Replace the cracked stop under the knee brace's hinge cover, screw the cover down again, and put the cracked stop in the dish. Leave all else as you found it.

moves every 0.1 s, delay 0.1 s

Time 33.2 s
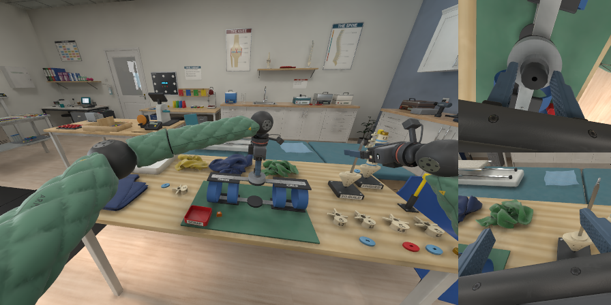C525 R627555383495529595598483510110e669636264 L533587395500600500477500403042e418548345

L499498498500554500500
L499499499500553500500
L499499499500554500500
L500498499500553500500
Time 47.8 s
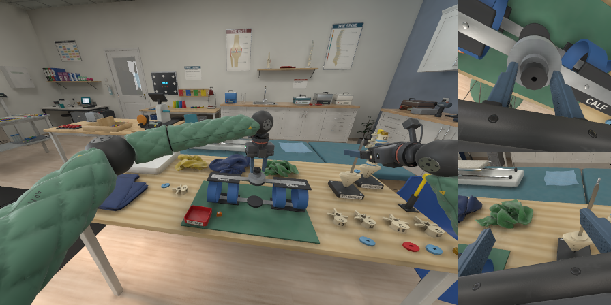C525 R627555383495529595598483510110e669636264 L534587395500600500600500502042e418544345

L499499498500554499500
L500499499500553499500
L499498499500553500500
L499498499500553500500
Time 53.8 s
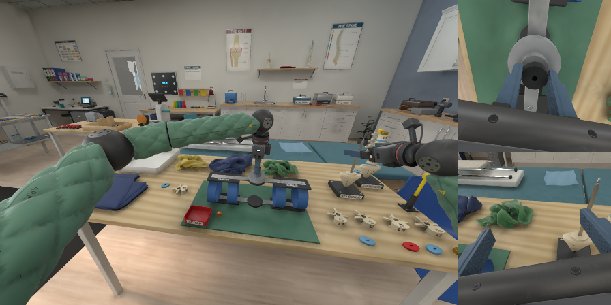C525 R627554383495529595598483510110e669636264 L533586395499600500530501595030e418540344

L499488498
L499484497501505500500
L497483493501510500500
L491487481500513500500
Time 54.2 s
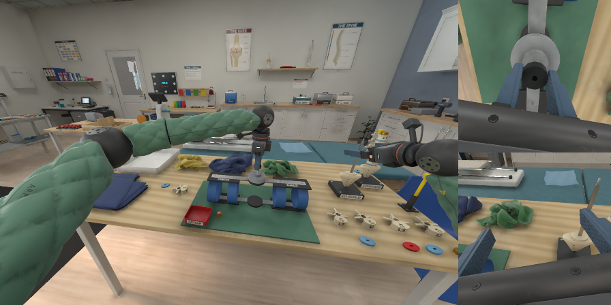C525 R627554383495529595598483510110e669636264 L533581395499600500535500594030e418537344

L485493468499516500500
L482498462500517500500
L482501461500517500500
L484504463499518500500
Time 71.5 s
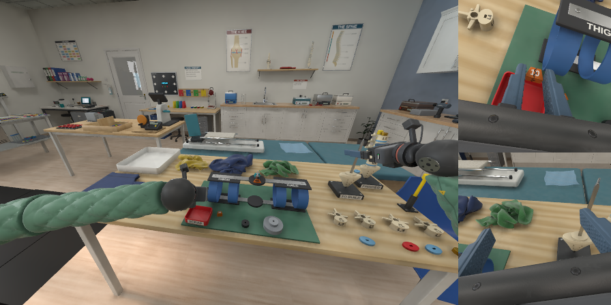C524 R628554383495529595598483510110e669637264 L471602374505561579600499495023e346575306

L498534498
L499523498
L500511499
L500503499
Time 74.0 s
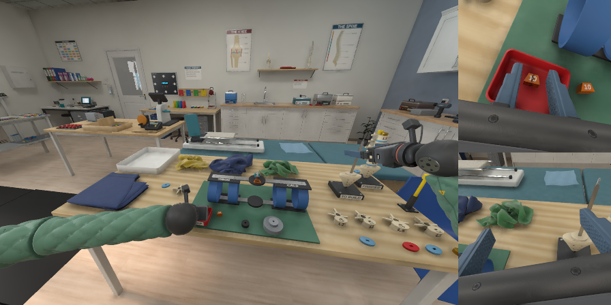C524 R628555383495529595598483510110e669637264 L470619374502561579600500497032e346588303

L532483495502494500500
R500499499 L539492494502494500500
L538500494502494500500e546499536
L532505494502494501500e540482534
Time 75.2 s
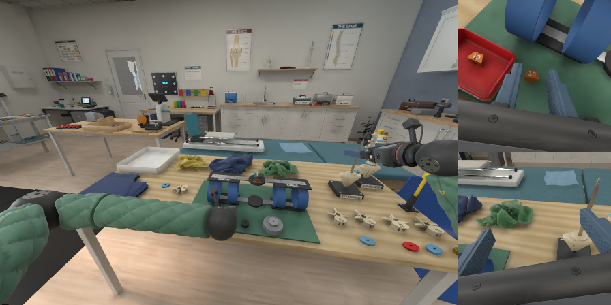C525 R627554383495529595598483510110e669637264 L492618371490558581599500512032e372578327

L499512507500501500500e503487503
L498518508e500496501
L498516505e500504500
L499510500
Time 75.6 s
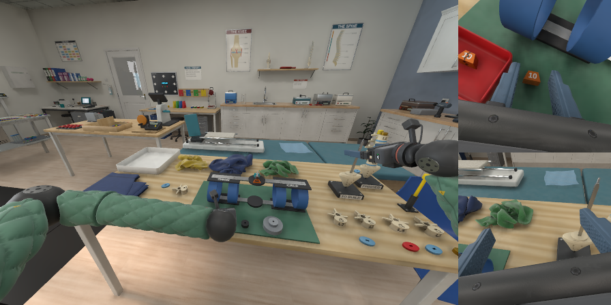C524 R627555383495529595598483510110e669637264 L492624374491558581599500511038e372575328

L500504499
hold
hold
L500499499500500500480
hold
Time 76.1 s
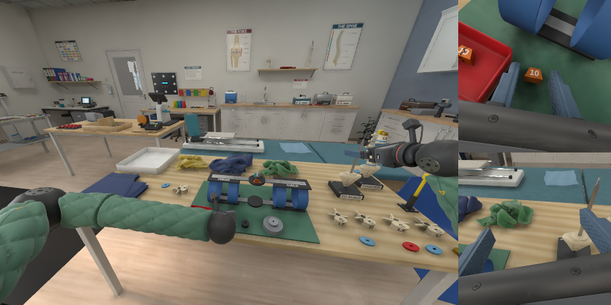C525 R627555383495529595598483510110e669637264 L492626374491558581599500511038e372576327

hold
L499498499
hold
L499493499
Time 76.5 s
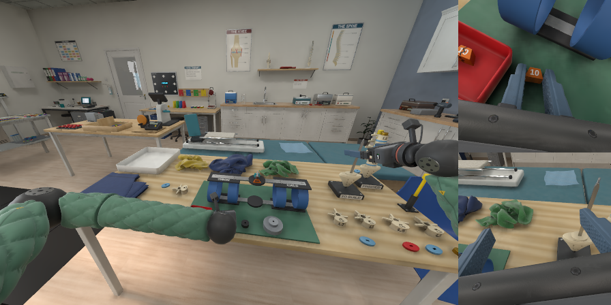C525 R627555383495529595598483510110e669637264 L492626374491558581599500511023e373576328

L500487499
L501477499500501500500
L502468499500502500500e499480502
L504458500500503500500e498475502
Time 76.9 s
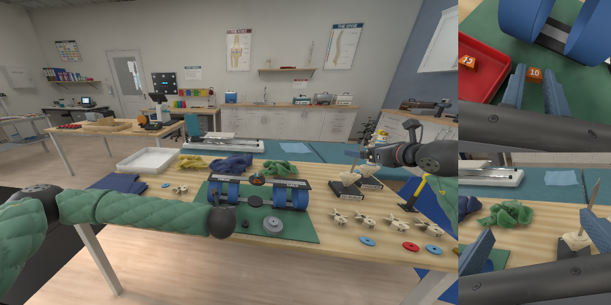C525 R627555383495529595598483510110e669637264 L492619374491558581599500510023e372574328

L506453501500504500500e500473502
Re500500501 L509449503500505500500e501471502
Re500499501 L512449504501506500500e504471503
L521454507501506500500e511474507
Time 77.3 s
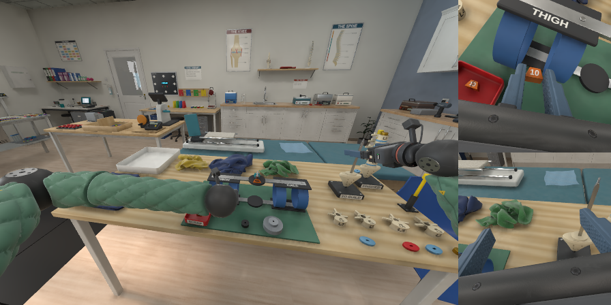C525 R627555383495529595598483510110e669637264 L496599376497558582600500504023e372561328

L530462510500506499500e520480511
L538473514500506500500e531489516
L544483517500506500500e535494518
L547493517501506500500e541499519
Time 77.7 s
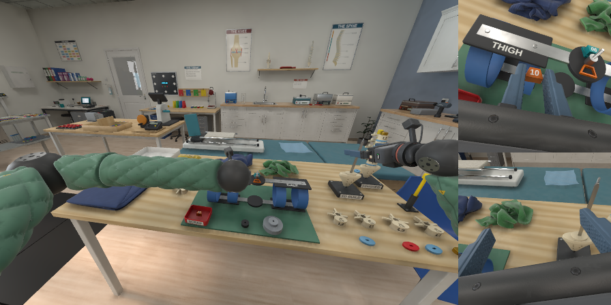C525 R627555383495529595598483510110e669637264 L510586381504558581600501495023e380552333

L546499516501505500500e539503517
L540503514501505499500e536506514
L532510511500504499500e526509510
Re501498500 L520509506500503499500e519508507
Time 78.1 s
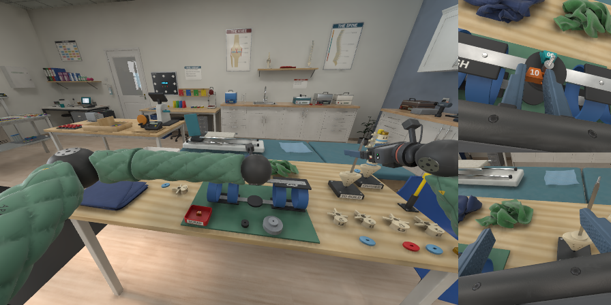C525 R627555383495529595598484510110e668637264 L528586388510558581599500487023e395552339

L509509502500502500500
L503503500
hold
hold
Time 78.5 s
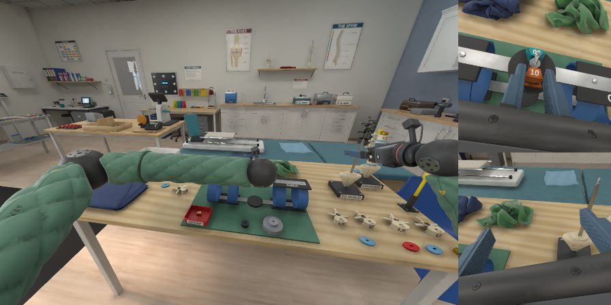C525 R627554383495529595598483510110e669636264 L533590390512558581599500485023e400553341

hold
L500499499
L500501500500501500500
L499503500
L499504500
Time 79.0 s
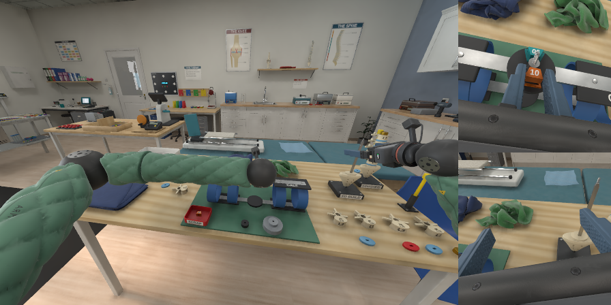C525 R627555383495529595598483510110e669636264 L533590390513558581599500484023e400554341

L499504499
L500504499
L500503499
hold
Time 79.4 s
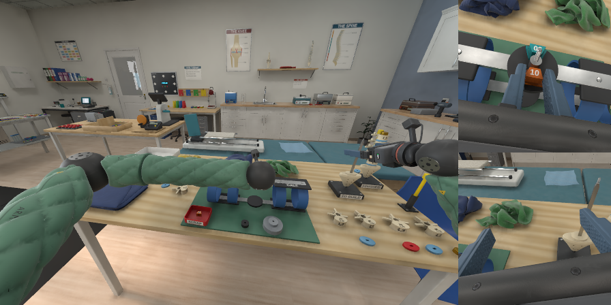C525 R627554383495529595598483510110e669636264 L533593391513558581599500484023e400555341

L499500499
hold
hold
L499498499
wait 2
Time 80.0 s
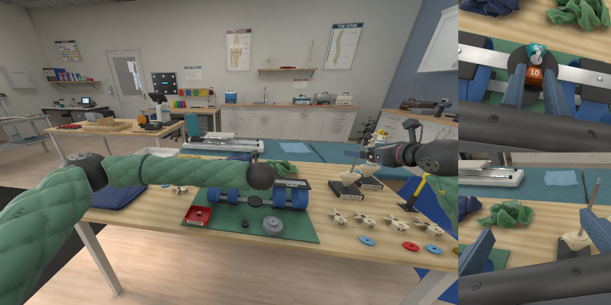C525 R627555383495529595598483510110e669636264 L533593391513558581599500484023e400556341

hold
L500498499501500500540
L500499499501500500540
L499499499500500500540
L499498499500500500540
L499498499500500500532
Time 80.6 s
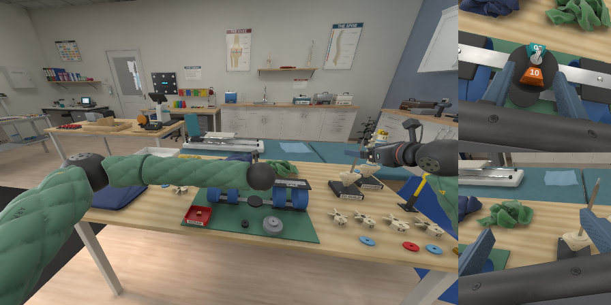C525 R627555383495529595598483510110e669636264 L533593391513558581599500484070e400556341

hold
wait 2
L500497498
L499493496500501500500
L499489491500504499500
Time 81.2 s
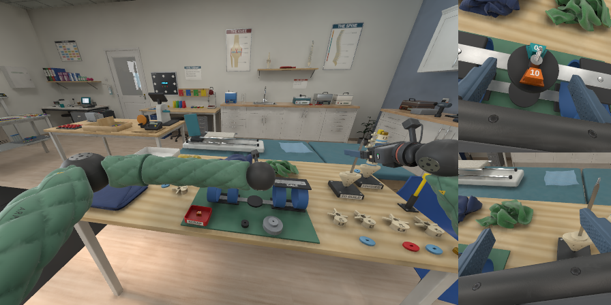C525 R627555383495529595598483510110e669636264 L533592390513558581599500484093e400555341

L500484482500508499500
L503483471500512500500
L510490460500514500500e492494497
L515499455500516500500
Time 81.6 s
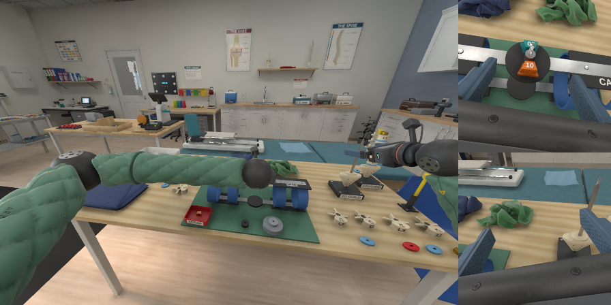C525 R627554383495529595598483510110e669636264 L534587383522558579596500473093e395553339

L516506460501517500500
L514513467501518500500e494514498
L511523473500518500500e490518497
L509533478500518499500e488522496
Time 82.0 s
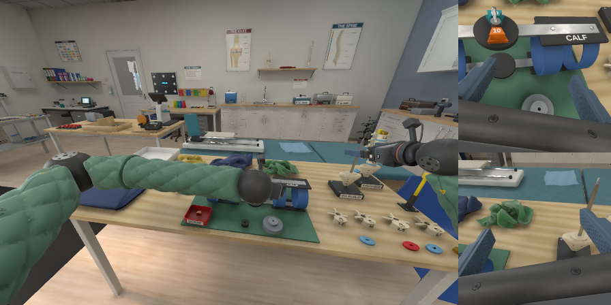C525 R627555383495529595598484510110e668637263 L541592365543557570585501447093e391557338

L507542483500517499500
L505544488500515500500
L503540493500513500500e490526494
L501534495500510500500e493519495
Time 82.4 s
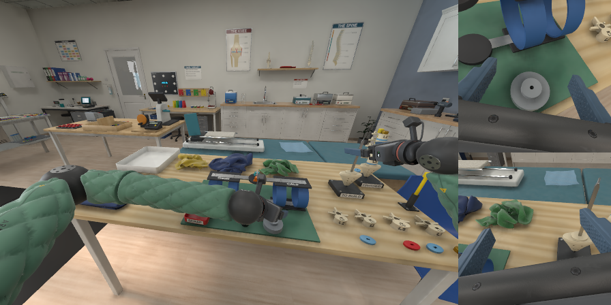C525 R627553383495529595598483510110e670635265 L544606359557557559572500430093e387565336

L500521496500506500500e495512497
L500512498499504500500e499506499
L500503500e500502500
Le501502500
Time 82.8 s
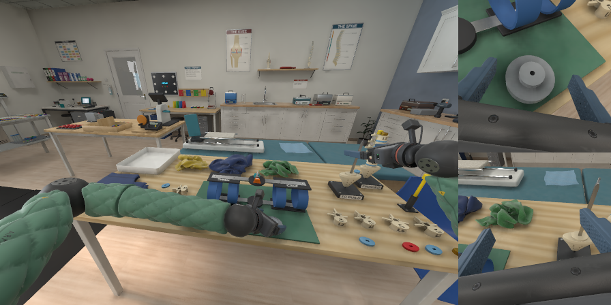C524 R627555383495529596598483510110e669637264 L545618358564557552563500423093e385572335

hold
hold
L501502500
L504506502e507504503
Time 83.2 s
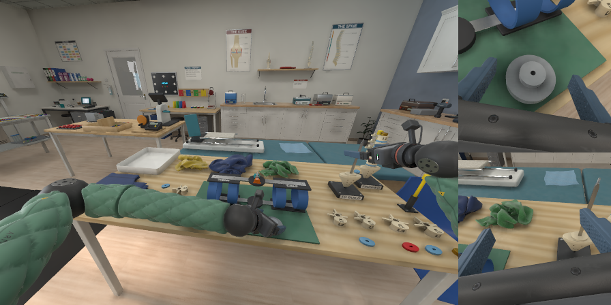C525 R627555383495529596598483510110e669637263 L544619358564557552563500422093e384573334

L506513504e509510503
L507517505e508516502
L504515503e507514501
L501510499e503510500
